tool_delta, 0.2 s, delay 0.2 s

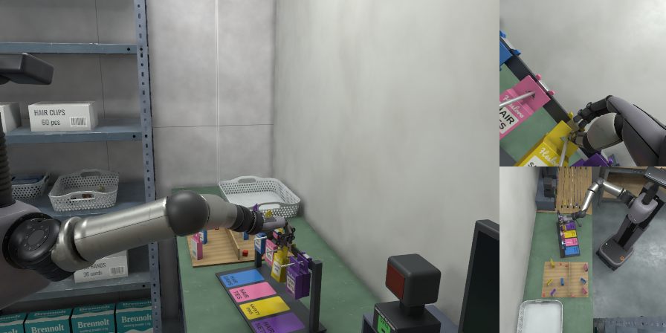R 105 511 1089, 44 88 18, 81 -48 33, 14, tips 12 26 105, 20 52 106, 5 53 106, -8 34 53. Base. Camera 721, 0 26 97, 100 -1 0

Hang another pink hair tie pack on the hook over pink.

R500509504499500500501t500499500i500500500m500500500r500499502 B500500500
